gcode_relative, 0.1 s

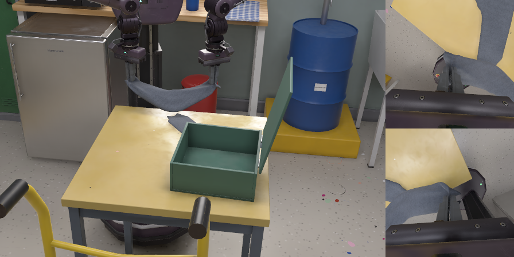R 301 -90 137, -1 0 -100, -67 -74 0, 2. L 375 210 138, 0 0 -100, 28 -96 0, 4. Base. Camera 1947 -212 862, -85 19 -50, 20 98 3

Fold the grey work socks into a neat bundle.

T1 G91 G1 X0.0 Y0.0 Z0.0 A0.0 B0.0 C0.0 S0.0
T2 G91 G1 X0.0 Y0.0 Z0.0 A0.0 B0.0 C0.0 S0.0
M100 (base) 8.0 28.5 -2.3
